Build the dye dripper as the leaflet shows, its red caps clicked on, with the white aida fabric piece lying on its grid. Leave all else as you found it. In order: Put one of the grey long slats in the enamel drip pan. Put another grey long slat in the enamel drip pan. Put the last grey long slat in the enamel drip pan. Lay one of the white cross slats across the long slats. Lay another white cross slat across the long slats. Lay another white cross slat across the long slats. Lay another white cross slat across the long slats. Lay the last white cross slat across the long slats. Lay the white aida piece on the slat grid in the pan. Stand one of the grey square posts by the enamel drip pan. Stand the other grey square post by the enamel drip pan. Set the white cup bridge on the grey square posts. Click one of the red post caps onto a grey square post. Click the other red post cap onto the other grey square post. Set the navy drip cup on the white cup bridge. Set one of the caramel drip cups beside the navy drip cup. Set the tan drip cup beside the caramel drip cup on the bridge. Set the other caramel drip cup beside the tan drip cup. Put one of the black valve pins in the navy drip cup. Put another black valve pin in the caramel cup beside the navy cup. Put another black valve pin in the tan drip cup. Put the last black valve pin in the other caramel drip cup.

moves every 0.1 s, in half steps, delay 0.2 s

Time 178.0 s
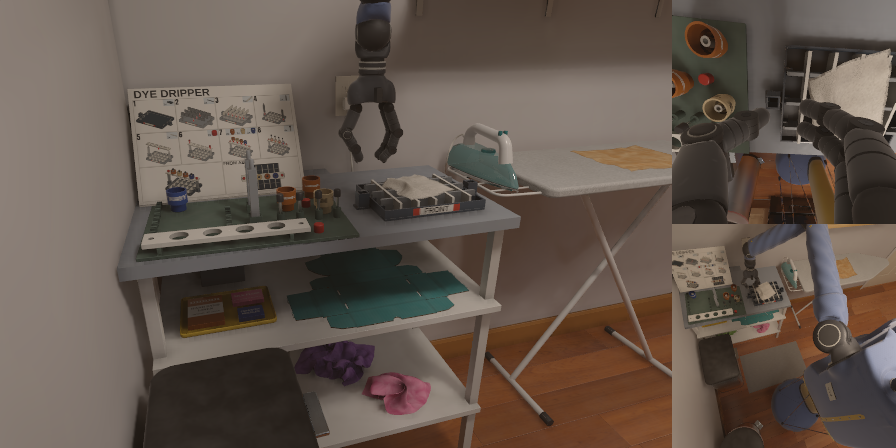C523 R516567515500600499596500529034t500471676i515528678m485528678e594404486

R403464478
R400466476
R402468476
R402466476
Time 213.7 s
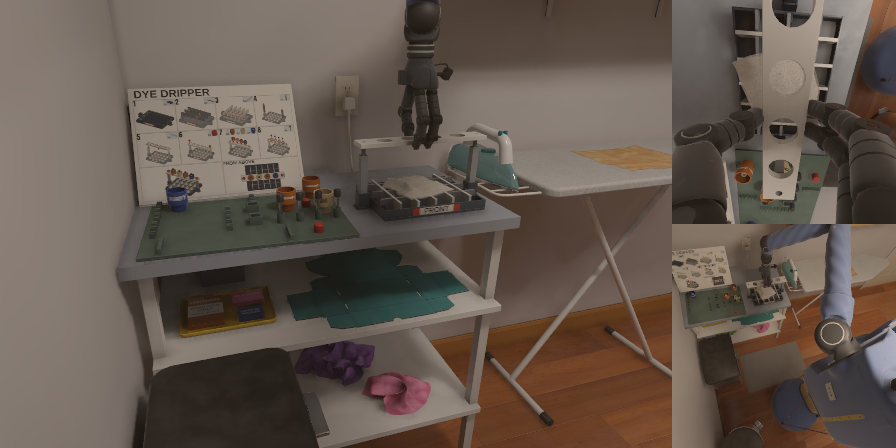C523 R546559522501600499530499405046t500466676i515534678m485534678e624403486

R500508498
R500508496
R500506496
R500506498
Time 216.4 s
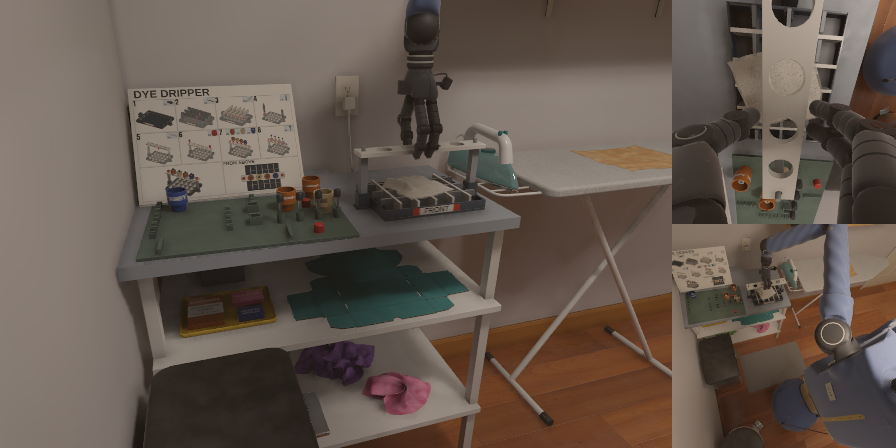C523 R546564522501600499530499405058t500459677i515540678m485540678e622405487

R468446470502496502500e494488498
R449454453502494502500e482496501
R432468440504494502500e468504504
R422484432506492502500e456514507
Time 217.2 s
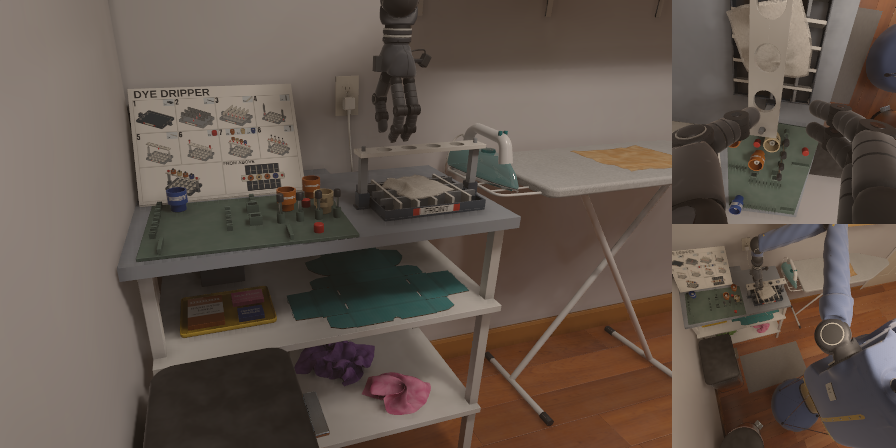C523 R527551506497600504537505407058t500459677i515540678m485540678e619402486

R430538436506492504500
R435548442504492504500
R439556443504494502500
R441558443504494504500
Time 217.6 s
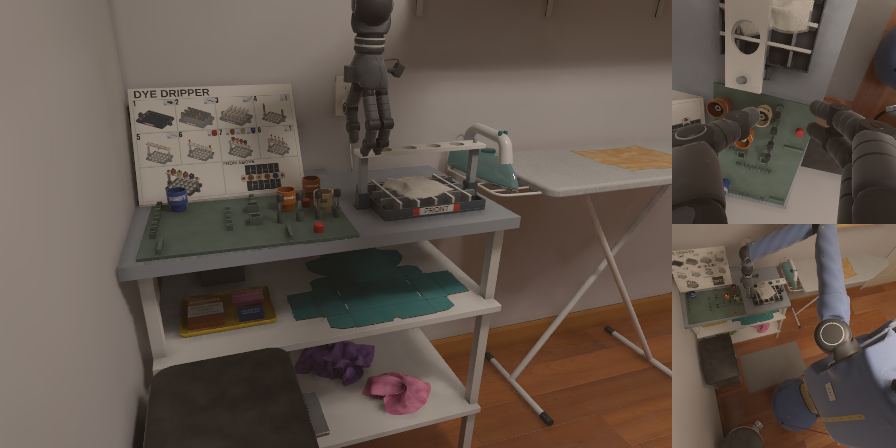C523 R511556492495600508543509410058t500459677i515540678m485540678e606408488

R443558445506492504500
R449560451506494504500e419548493
R458564458504496504500e429548492
R470560470502496502500
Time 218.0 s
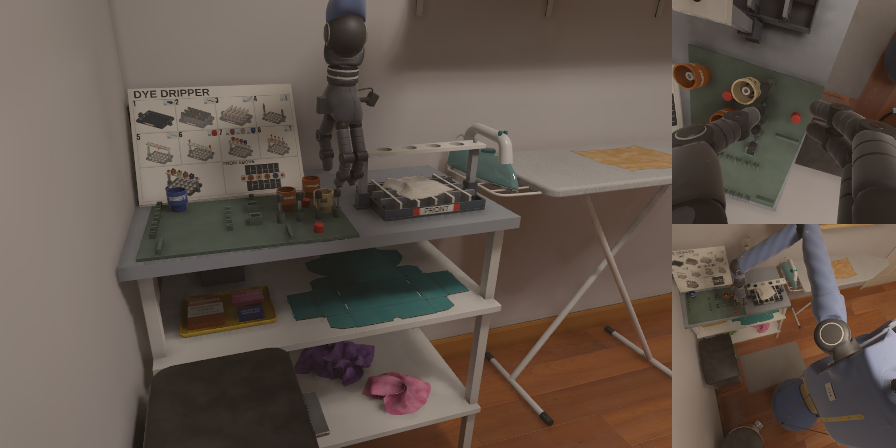C523 R497569480493599511547513413058t500459677i515540678m485540678e589416488

R483552481
R493540488502498502500
R496524492
R500510494
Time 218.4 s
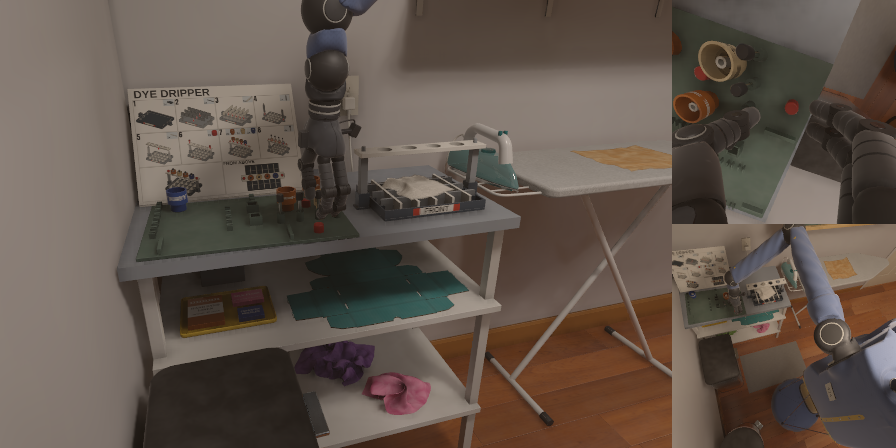C523 R490583473492599513549515414058t500459677i515540678m485540678e575424486

hold
hold
hold
hold
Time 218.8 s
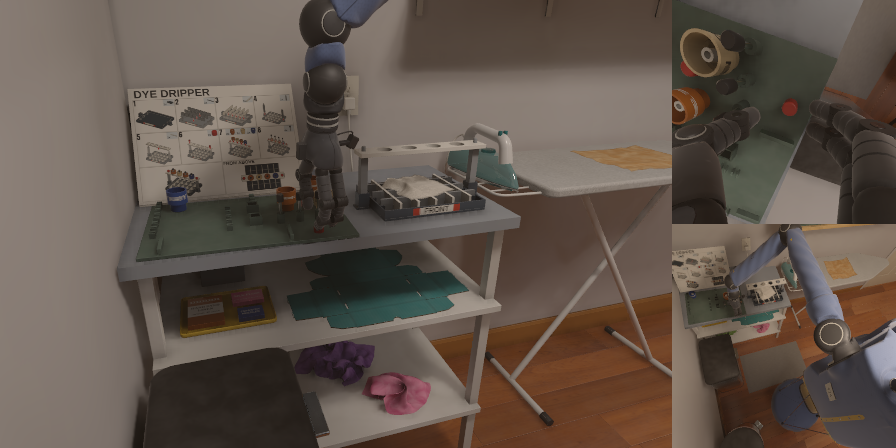C523 R489587472491599513550516415058t500459677i515540678m485540678e573426485

R504498500
R506496502
hold
hold
hold
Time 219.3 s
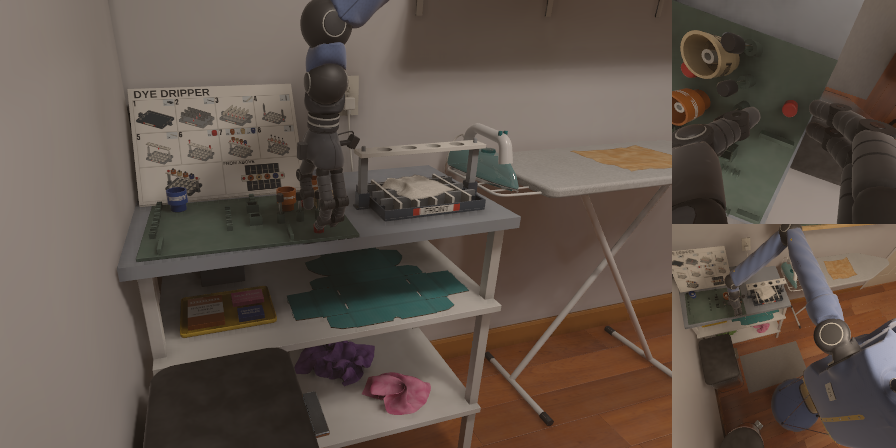C523 R489586473491599513550516415058t500459677i515540678m485540678e573426485

R502500498t500507500i500493500m500492500
R502502498t500512500i500488500m500488500
R504502498t500512500i500488500m500488500
R504500500t500507500i500494500m500494500
R504502500t500506499i500496499m500495499
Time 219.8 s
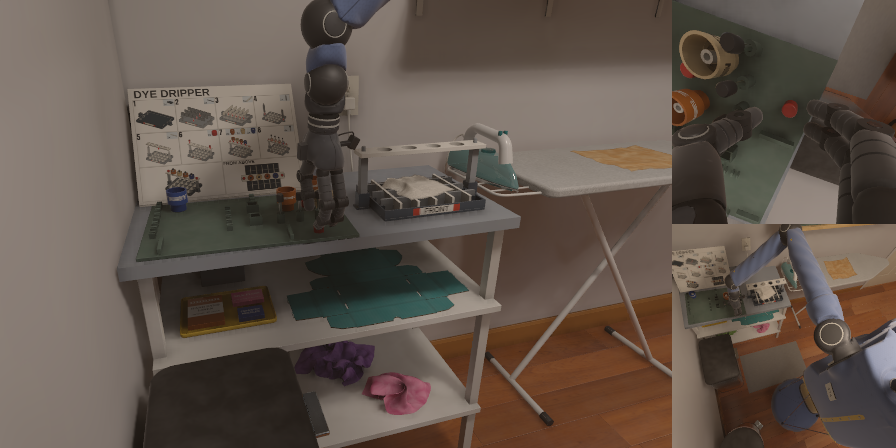C523 R489587473491599513550516415047t500465677i515535678m485534678e573426485

R502504498t500503500i500497500m500497500
R502504498t500505498i500496499m500496499
R502504498t500512496i500490498m500490498
R504504498t500501500i500499500m500499500
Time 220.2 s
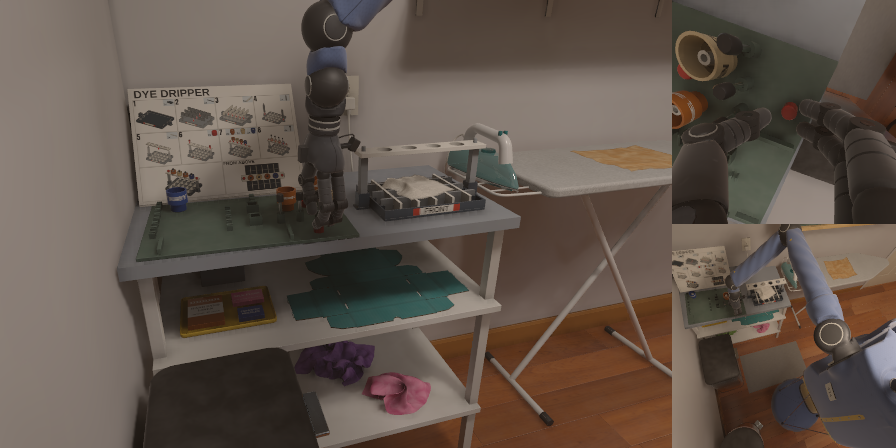C523 R489588473491599513550516415030t500473676i515527677m485527678e572426485

R504504498t500506499i500495499m500495499
R502506498t500494503i500503502m500503502
R502506498m500502501
R504506500m500503501
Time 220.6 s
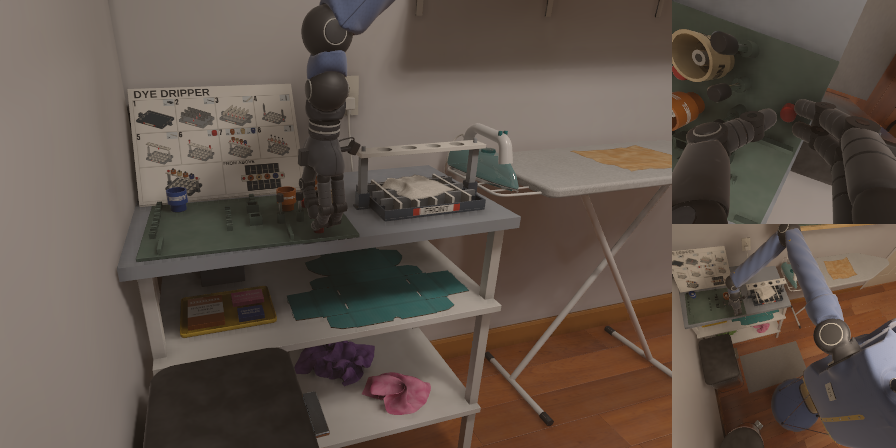C523 R489590473491599513550516415020t500479675i515522677m485522677e571427485

R504506500
hold
hold
R502498500
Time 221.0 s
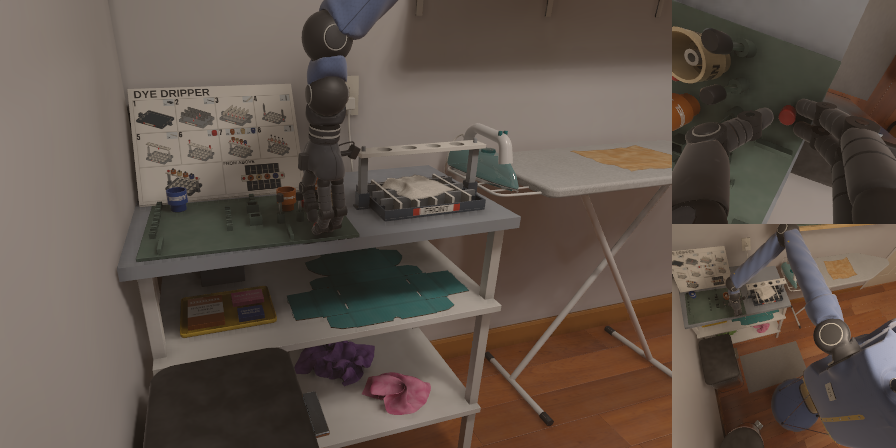C523 R489592473491599513550516415026t500475677i515524678m485524678e570427485

hold
Rt500505500i500496500m500496500
Ri500495500m500495500
Rt500505500i500495500m500495500
Rt500505500i500495500m500495500
Rt500505500i500495500m500495500
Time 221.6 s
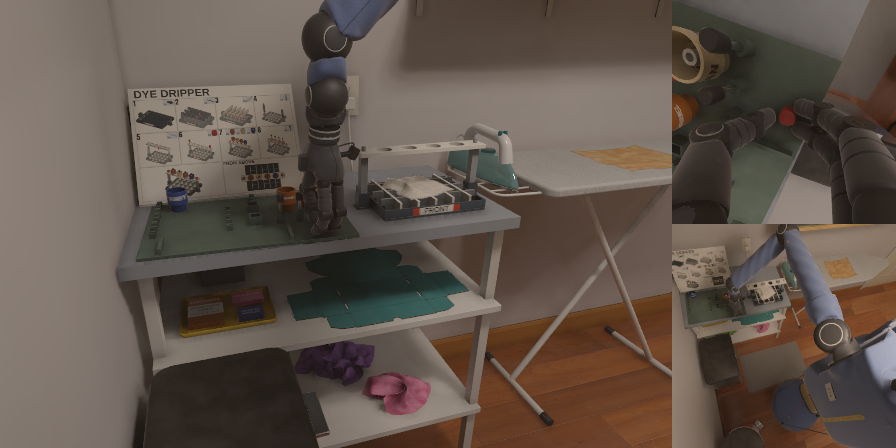C523 R489592473491599513550516415018t500479677i515520678m485520678e570428485

Rt500505500i500495500m500495500
Rt500502499i500499499m500499499
Rt500505498i500497499m500497499
Rt500508496i500495497m500495497
Rt500509496i500493497m500493497
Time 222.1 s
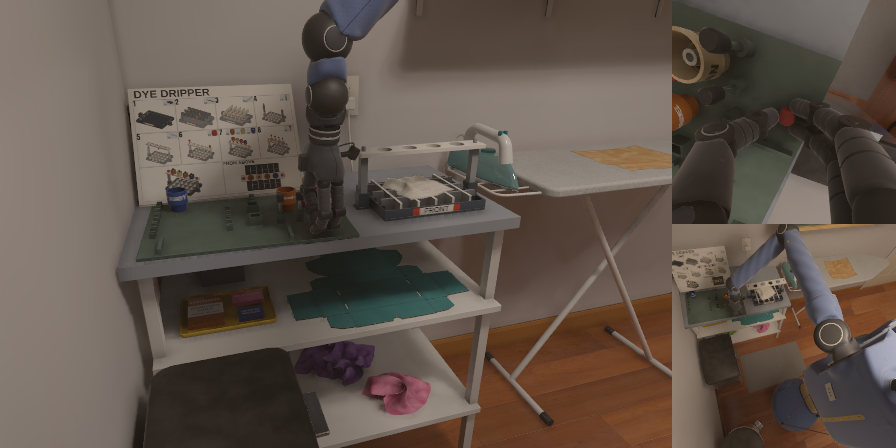C523 R489592473491599513550516415012t500482677i515517679m485517679e570428485

hold
Rm500493498
R502494498i500494498
R502486498
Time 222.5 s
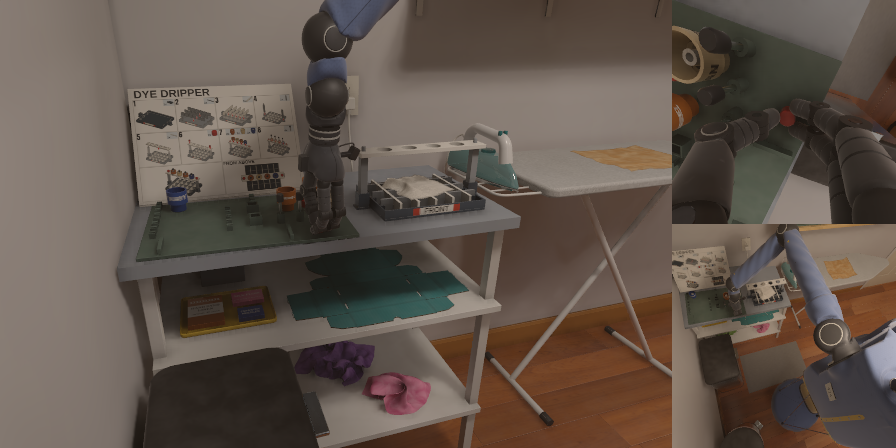C523 R489592473491599513550516415010t500484676i515516678m485517678e570428485

R504474500
R512458503
R519444509e541482510
R529430516
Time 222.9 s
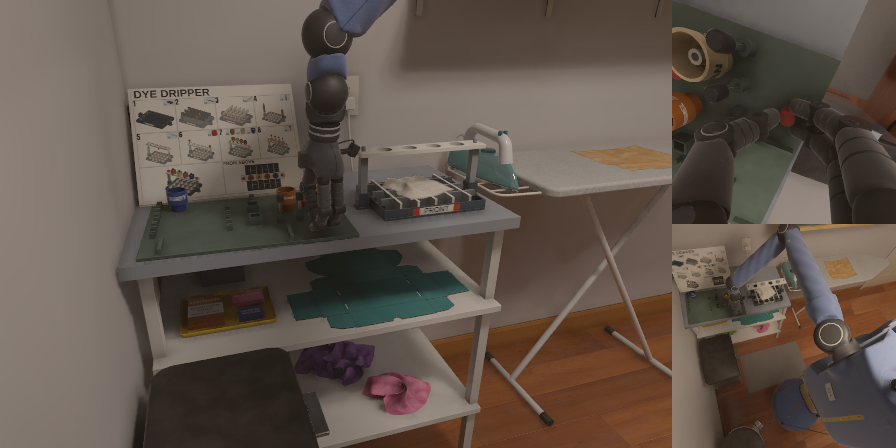C523 R489590473491599513550516415010t500484676i515516678m485517678e571426485

R541422524
R558426533
R568434540498498500500e583456507
R575440548e582458503
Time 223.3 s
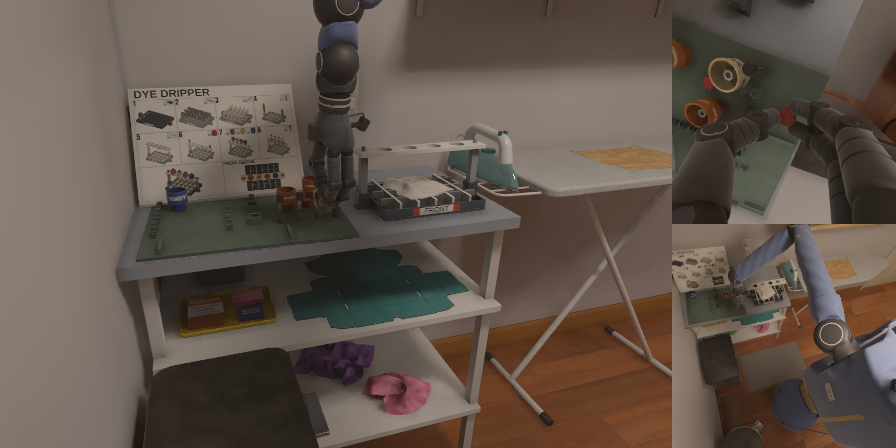C523 R495576477491599514550516415010t500484676i515516678m485517678e584419487

R579444550e580458499
R579448548e576456496
R579450550e578460494
R581456551e572460490
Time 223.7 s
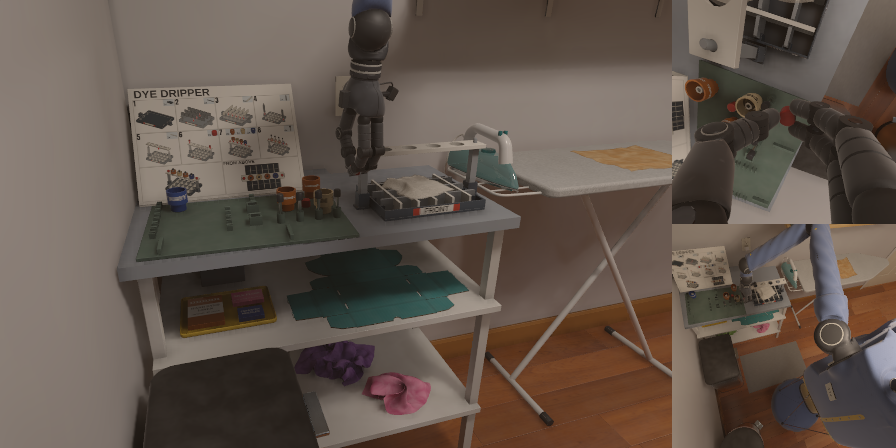C523 R511563486491599513550516415010t500484676i515516678m485517678e603409488

R585464553e569464488
R587474553500498498500e567474488
R589484555
R587490555
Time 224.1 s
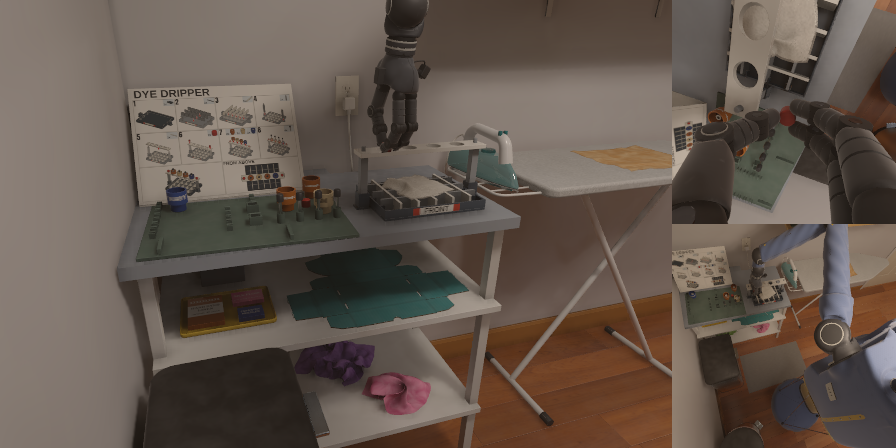C523 R528554498491599513550516415010t500484676i515516678m485517678e621399485

R589490557e553480485
R589490555e555486485
R587490553500498500500e551488485
R589492555e543492487
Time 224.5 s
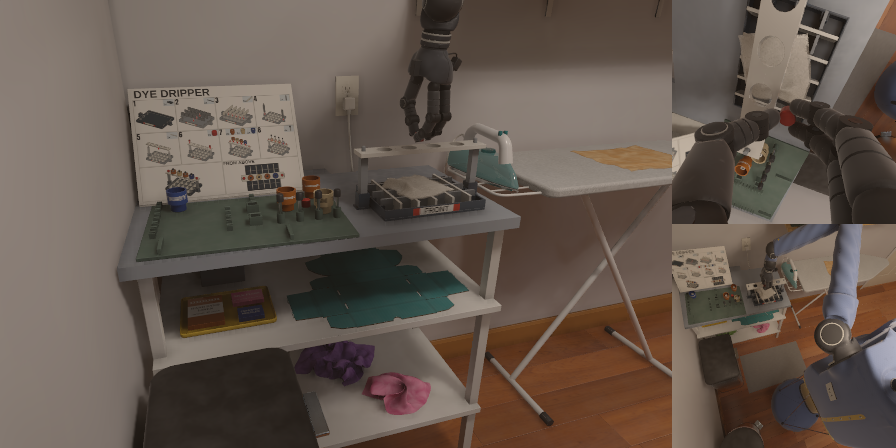C523 R548552510491599513551515416010t500484676i515516678m485517678e636393482

R585494555e539494488
R583494551e535496488
R579496548502500500500e531500490
R566500540e520508497
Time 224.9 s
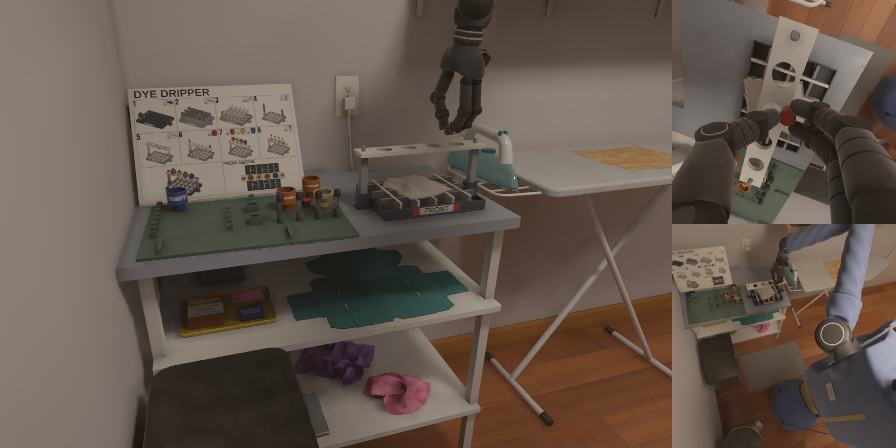C523 R567551523491599512552515416010t500484676i515516678m485517678e648389478

R552506531
R533510520
R521510511
R508504504
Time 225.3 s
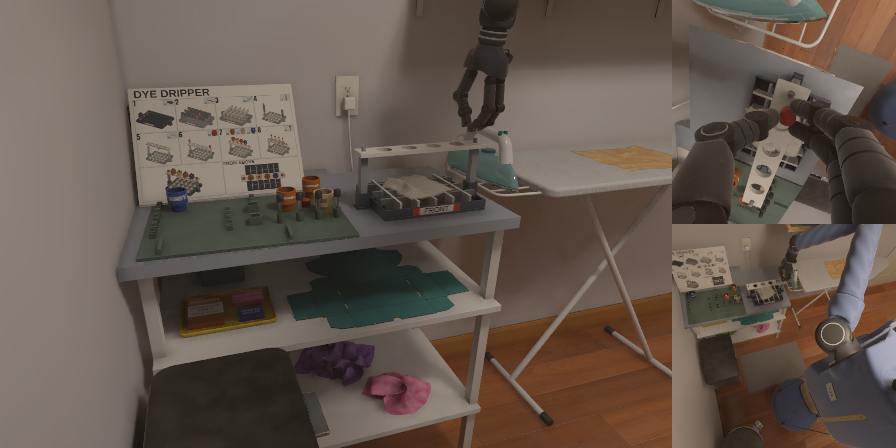C523 R582552532491599513552516416010t500484676i515516678m485517678e655388475

R502500500
hold
hold
R500496496500498500500
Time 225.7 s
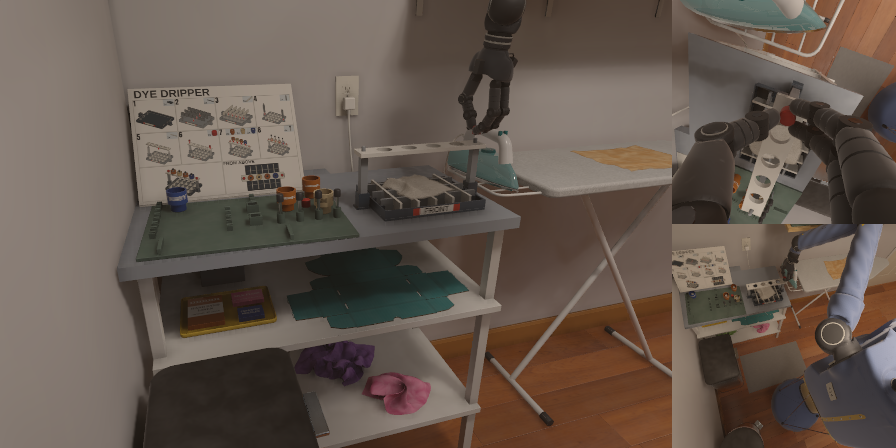C523 R585554534491599513552516416010t500484676i515516678m485517678e655389475

hold
R500498498498500500500
R500502498494500504500
R500506498492500506500m500492497
R500508500492500506500
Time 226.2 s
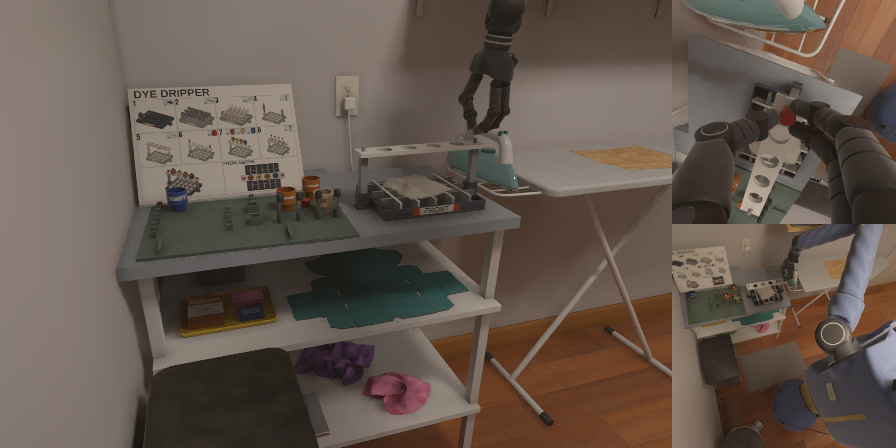C523 R585554534491599512553515416010t500484676i515516678m485517678e655389475

R498506498494500504500
R498506496
R500506496
R500504498
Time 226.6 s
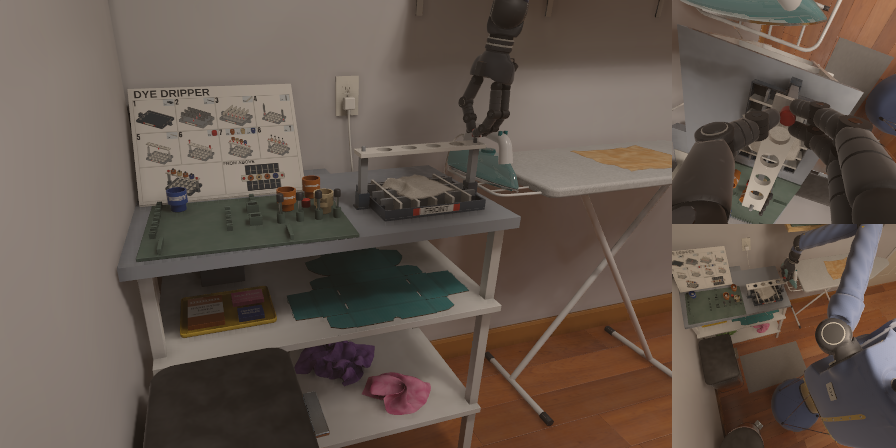C523 R585556535486599507552513416010t500484676i515516678m485517678e657392475

R500504498
R500506496
hold
hold
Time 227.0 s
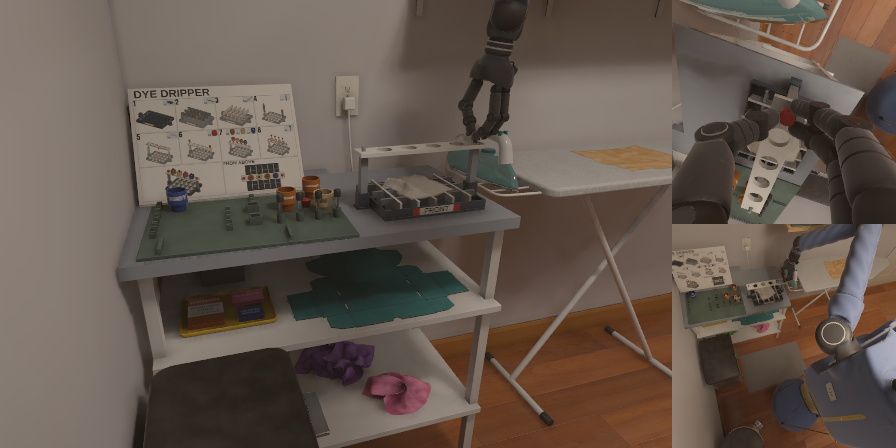C523 R585558535486599507552513416010t500484676i515516678m485517678e657393476

hold
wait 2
R496498496
hold
R496498496
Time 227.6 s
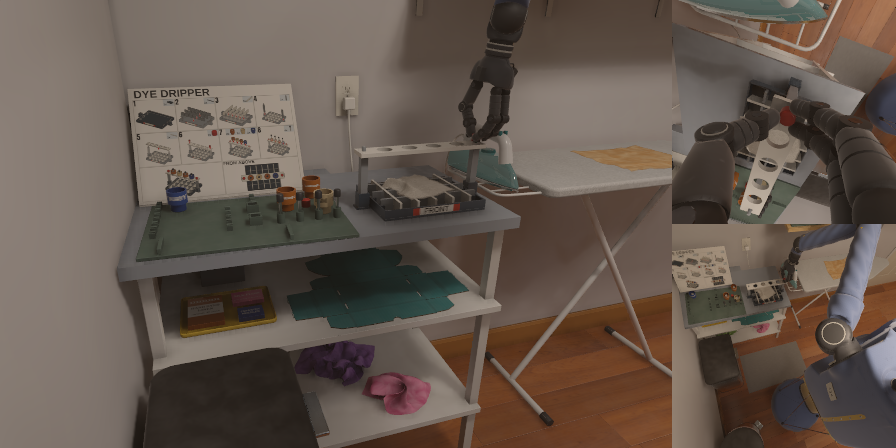C523 R585558534486599507552513416010t500484676i515516678m485517678e657394476

R498496496
hold
hold
R500498496t500513495i500490497m500488495
R498502496t500521490i500483493m500481492
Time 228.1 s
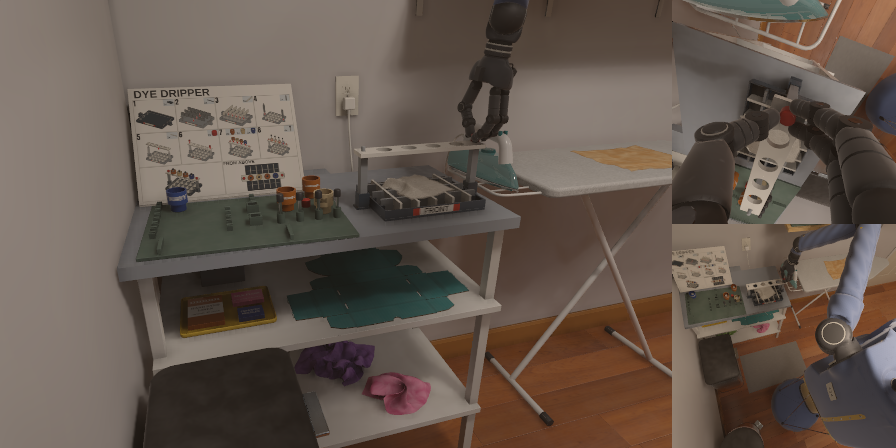C523 R585558534486599507552513416010t500484676i515516678m485517678e656394476

R498504498t500525488i500481492m500479491
R498504498i500481492
R500506496
R500508496
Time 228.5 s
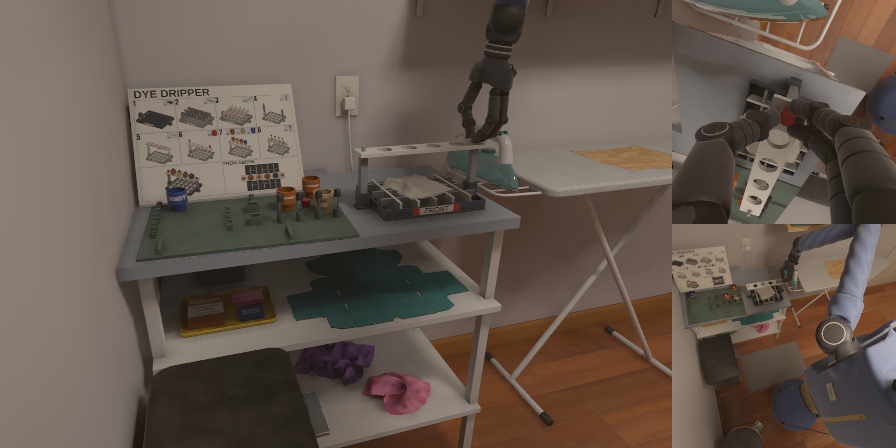C523 R585559534486599507552513416007t500485676i515515677m485515677e656394476

R500510498
R500514498
R498516498e496526508
R498498498e492506504
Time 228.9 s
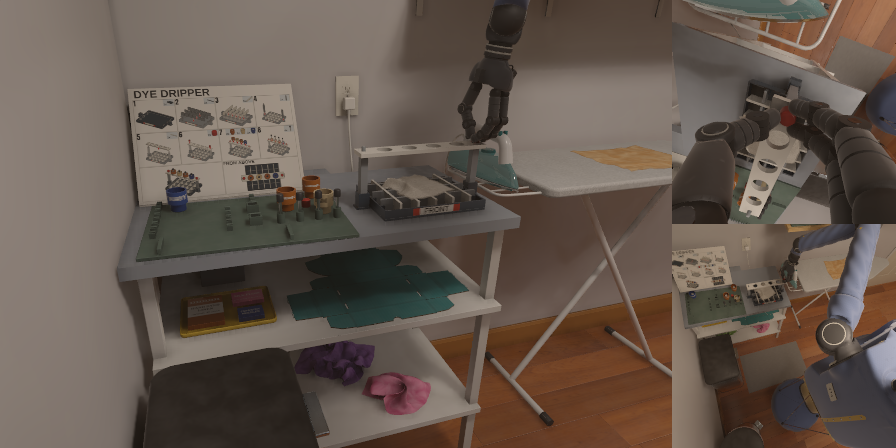C523 R585559534486599507552513416007t500485676i515514677m485514677e656395477

Re490504505
hold
hold
hold
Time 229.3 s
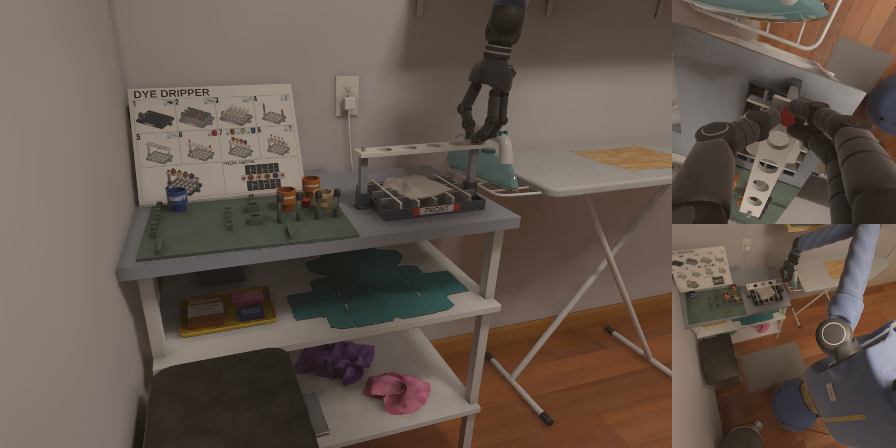C523 R584559535487599506552513416007t500485676i515515677m485514677e655395477

hold
R500494496
R500488496
hold
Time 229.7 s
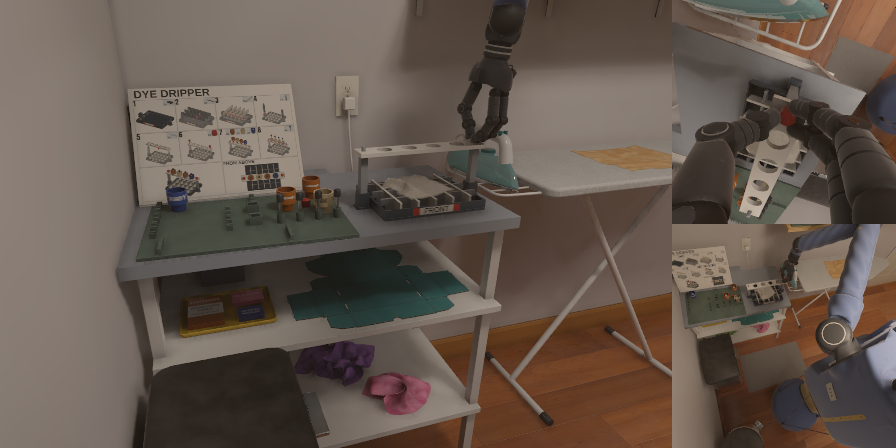C523 R584559534487599507552513416007t500485676i515515677m485514677e656394477

hold
R498494496
hold
hold
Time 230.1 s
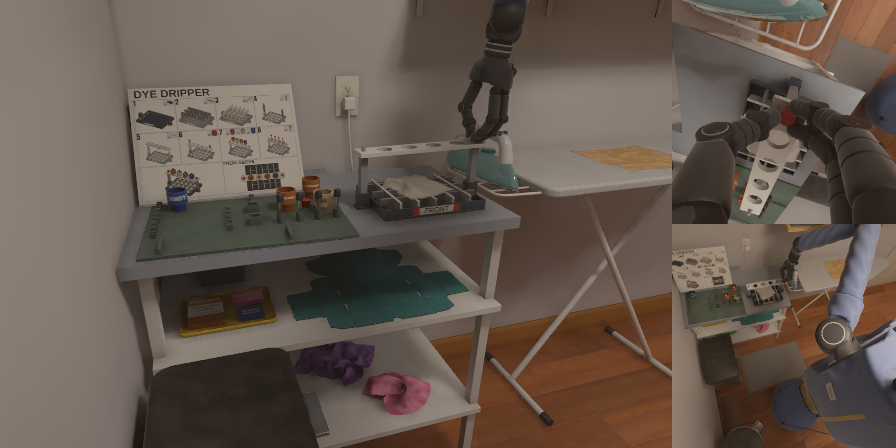C523 R585558534487599507552513416007t500485676i515515677m485515677e656394476

hold
R500502496t500513494i500490496m500490496
R500508496t500501500i500499500m500499500
Rt500499500i500501500m500501500
R498498498t500498500i500503500m500503500
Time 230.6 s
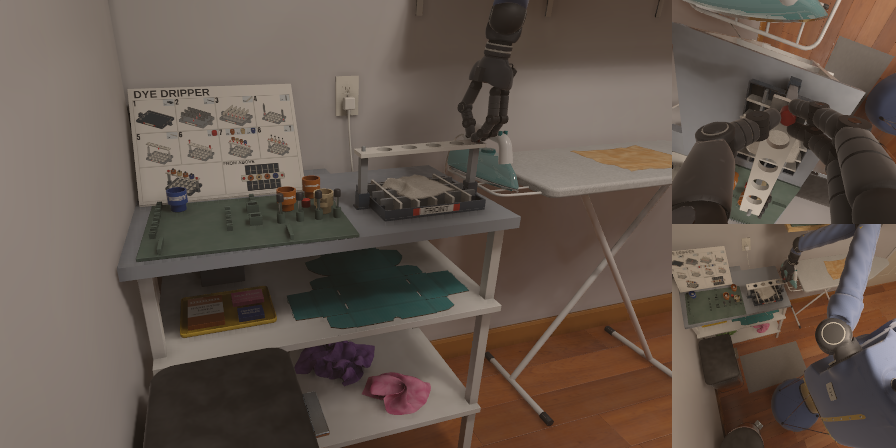C523 R585559534487599507552513416008t500484676i515515677m485515677e656394476

R498482496t500497499i500504500m500504500
R494462494500498500500t500492500i500509500m500509500
R479446489500490500500t500482500i500518500m500517500
R459442482502482498500t500482501i500517501m500517501
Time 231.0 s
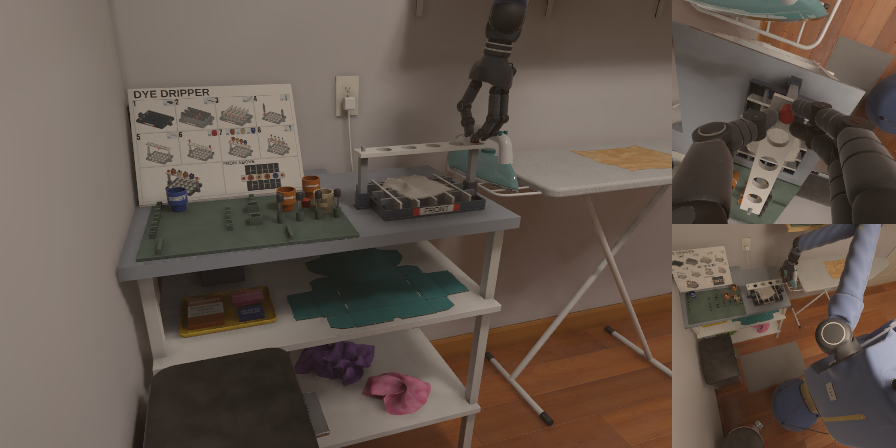C523 R584557534486599507552513416015t500481676i515518677m485518677e656393476

R432456474502472498500e450478509
R408478465502460498500t500495500e431490518
R398494462504456496500e415502525
R398502462504456496500e409506525
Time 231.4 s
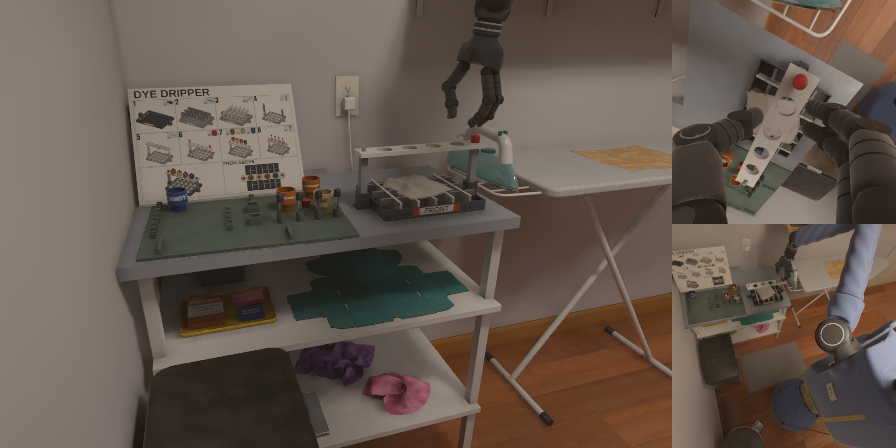C523 R573547530486599505566513426050t500463677i515536678m485535678e651385475

R398504462502456496500e407510523
R400502460502456496500e407512519
R400500460504456496500e405514518
R400502460504454496500e403516516
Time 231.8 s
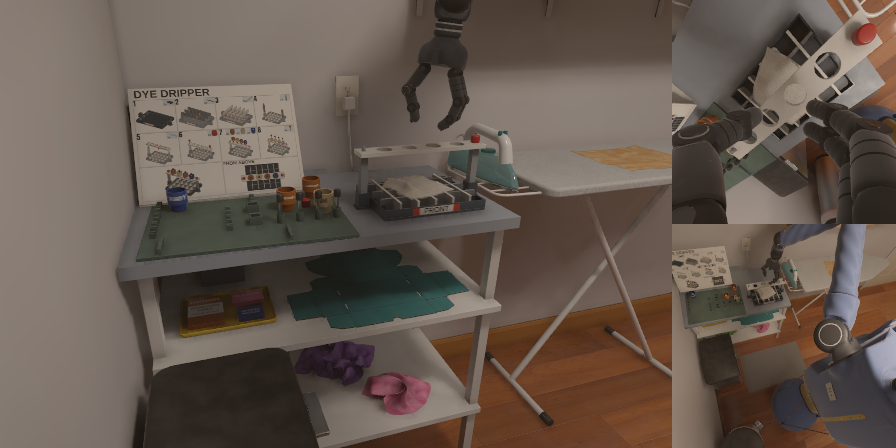C523 R551548523488599503587512452051t500462677i515536678m485536678e633384479

R400504462502456494500e401520514
R398504462502456494500e401528512
R398504462502456494500e404530510
R398504460500456494500e404534508
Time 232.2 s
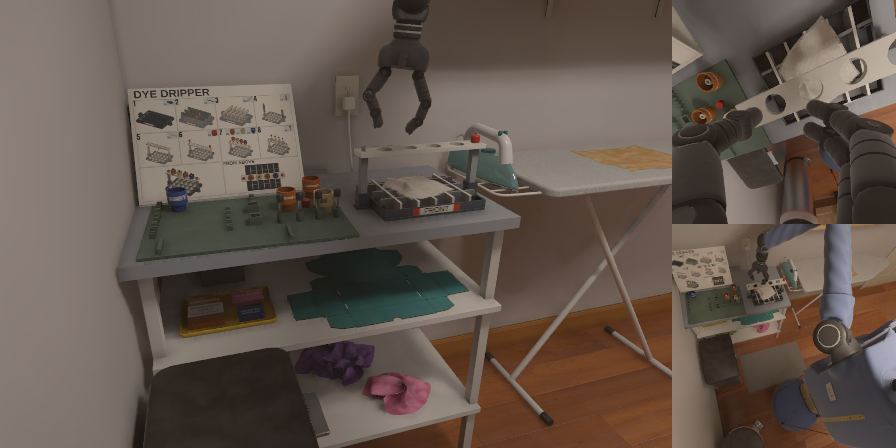C523 R529549514492600502598508484051t500462677i515536678m485536678e614385482

R400506460500456494500e404540506
R404514461502456494500e404548504
R416536467502462496500
R430560472500470496500
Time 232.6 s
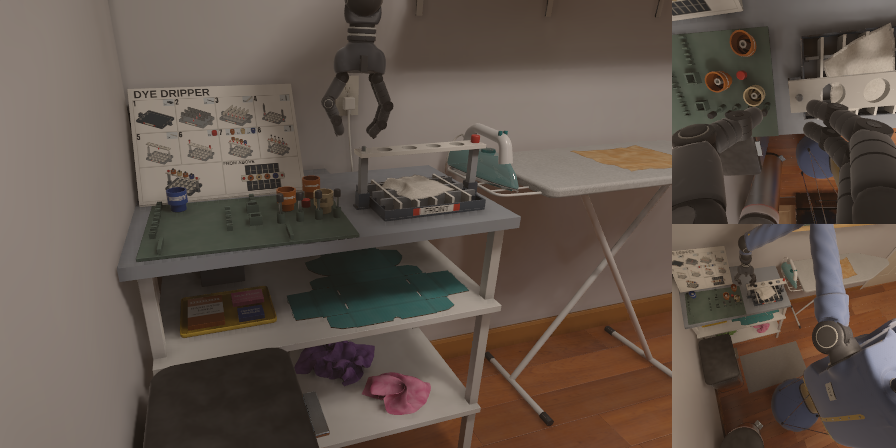C523 R507551506496600500598504518051t500462677i515536678m485536678e595391483

R451578481500478498500
R467584488502486498500
R481576491502490500500
R487560491502494500500
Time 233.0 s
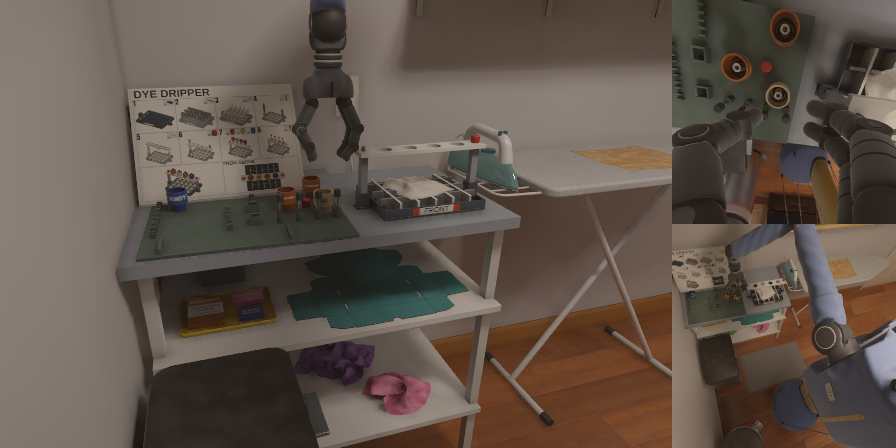C523 R493565502500600499592501538051t500462677i515536678m485536678e578403483

R496540494502496500500
R498526496
R500510498
R502500500500500502500
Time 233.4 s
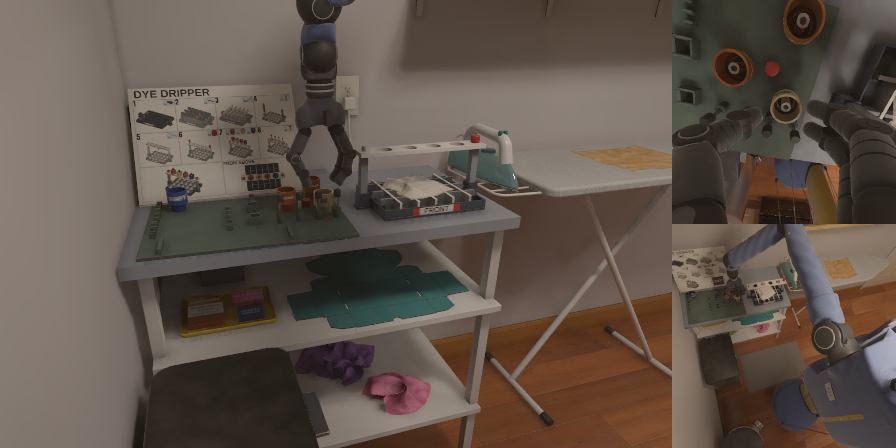C523 R490578500501600499590499543051t500462677i515536678m485536678e569413483

hold
hold
hold
hold
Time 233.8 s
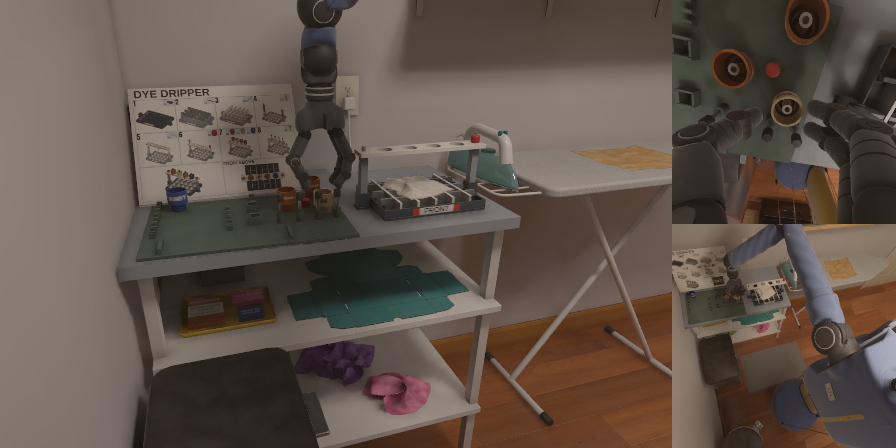C523 R490579500500600499590500543051t500462677i515536678m485536678e568414483

hold
R506496500
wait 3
R504506500
R504518498
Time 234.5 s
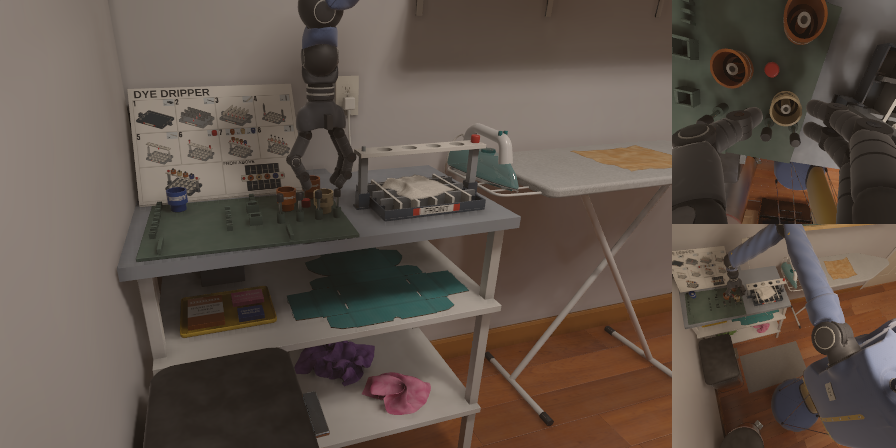C523 R491579500500600499590500543051t500462677i515536678m485536678e568414483

R502528498
R502532498
R502522498
R504510498502500500500
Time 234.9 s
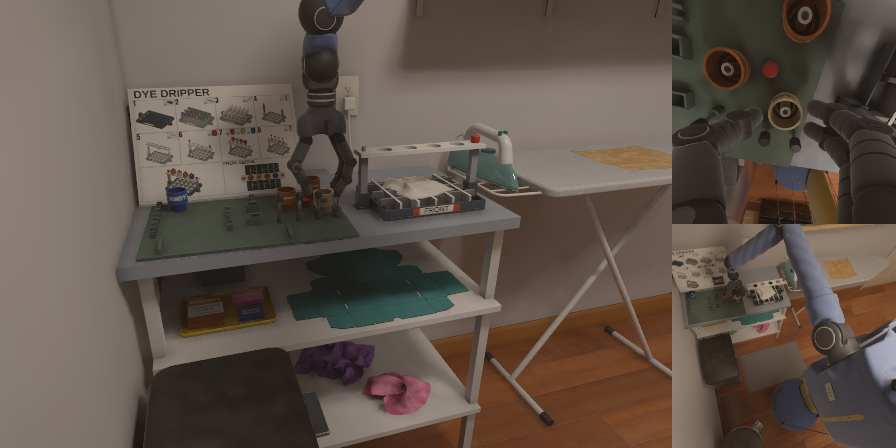C523 R491583501500600499590500543051t500462677i515536678m485536678e567416483

hold
hold
hold
hold
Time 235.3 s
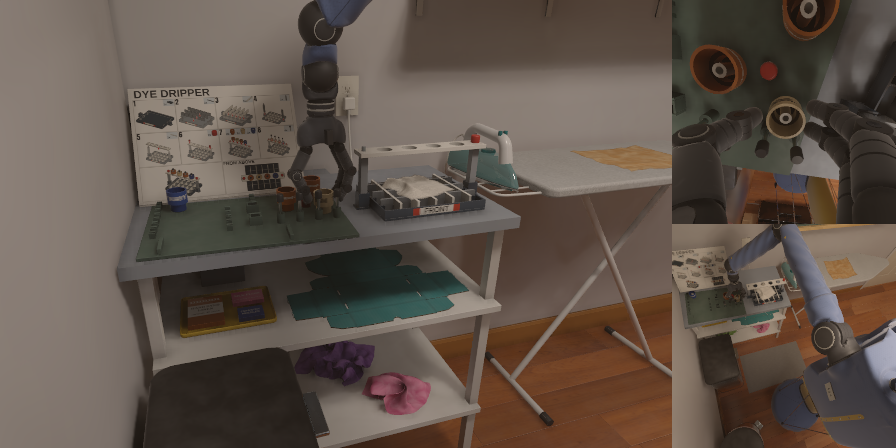C523 R491587500501600500590500543051t500462677i515536678m485536678e565418482

Rt500504500i500495500m500495500
Rt500505500
Rt500505500i500495500m500494500
Rt500505500i500495500m500495500
Rt500505500i500495500m500495500
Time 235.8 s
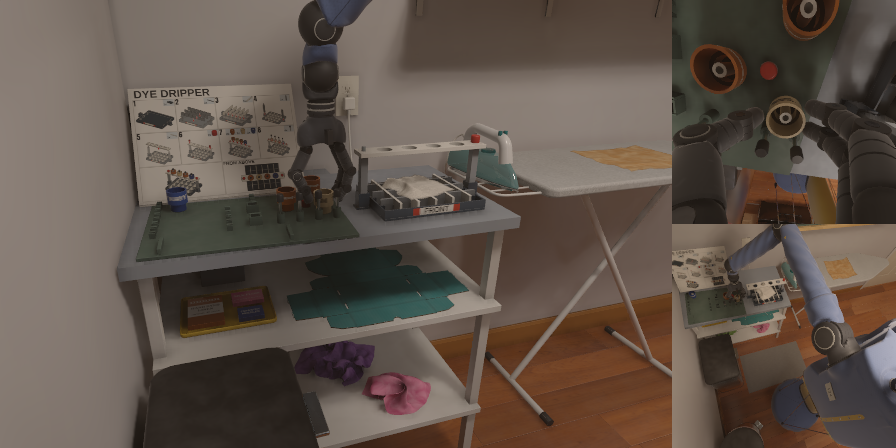C523 R491587500501600500590500543045t500465677i515533678m485533678e565418482

Rt500505500i500495500m500494500
Rt500502499i500498499m500498499
Rt500507498i500495498m500495498
Rt500511496i500492497m500492497
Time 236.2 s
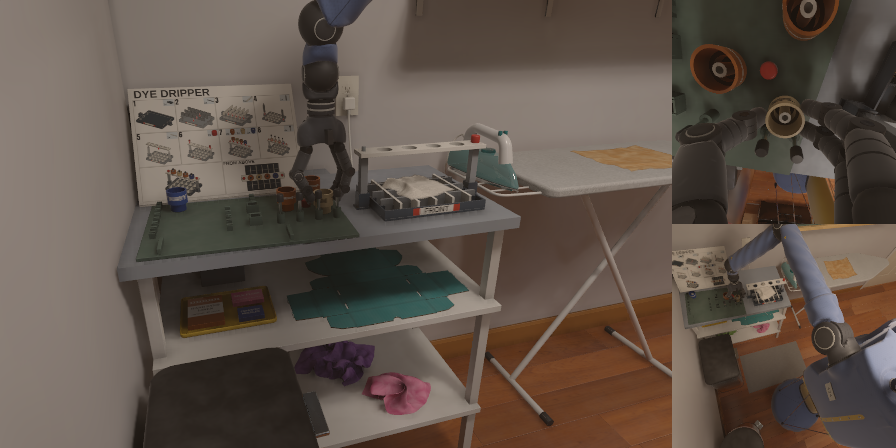C523 R491587500500600500590500543038t500468677i515529679m485529679e565418482

Rt500512496i500491497m500491497
Rt500512497i500491498
Rm500491498
hold
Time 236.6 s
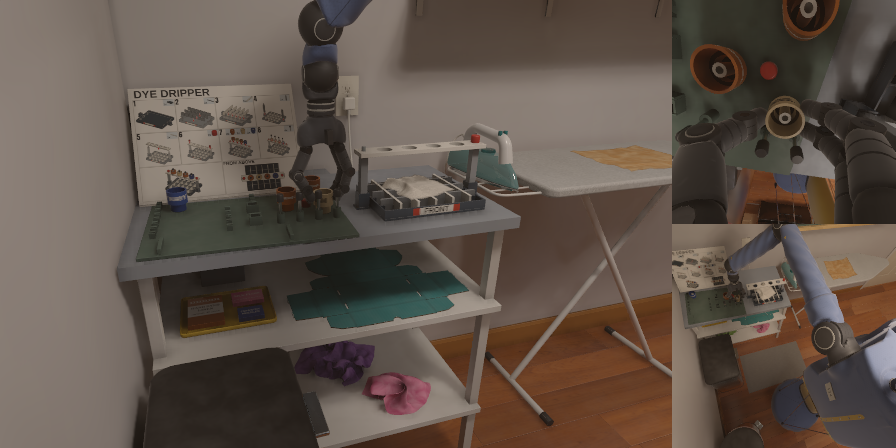C523 R491587500501600500590500543036t500469676i515529678m485528678e565418482

R502488498
R502476498
R504460498e510498503
R506446496
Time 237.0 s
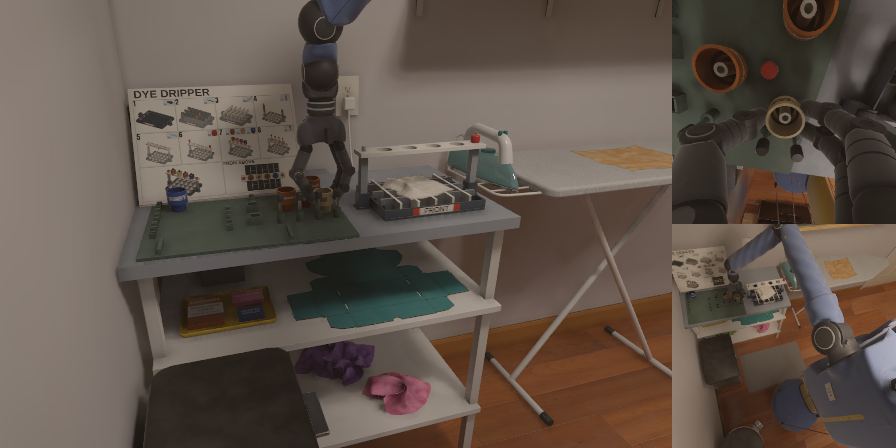C523 R491586500500600500590500543036t500470676i515529678m485528678e565418482

R506430492
R509422485
R514426467
R523440449
